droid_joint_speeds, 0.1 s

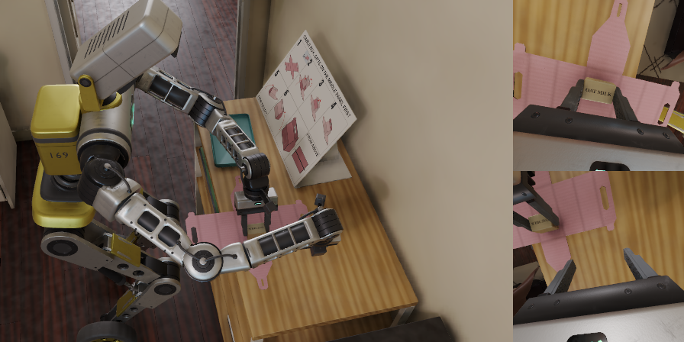R joints 68 40 -52 62 -96 98 -77, 550 -278 94, -3 34 -94, 100 9 0, 88. L joints 62 -13 -68 66 -123 86 -15, 427 -182 39, 3 -29 -96, -100 -10 0, 51. Torso joints 285. Base. Camera 255 -1052 1316, 12 64 -76, 99 -10 6

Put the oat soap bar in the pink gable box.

[0.00, 0.00, 0.00, 0.00, 0.00, 0.00, 0.00, 0.20, -0.03, -0.06, -0.03, -0.17, 0.01, -0.09, -0.12, 0.66, 0.000, 0.000, 0.000, 0.00]
